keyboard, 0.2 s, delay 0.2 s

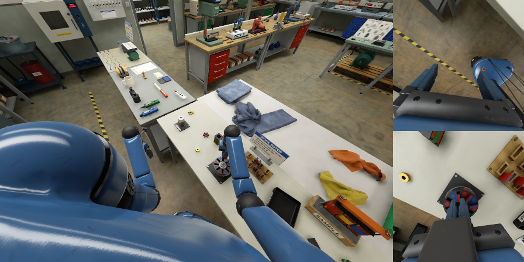R 176 732 396, 0 100 0, 99 0 -15, 8. L -328 731 409, -2 100 6, 88 4 -47, 94. Base. Camera 862, 0 78 62, 100 0 0

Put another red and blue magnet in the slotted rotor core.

R> f2 x8
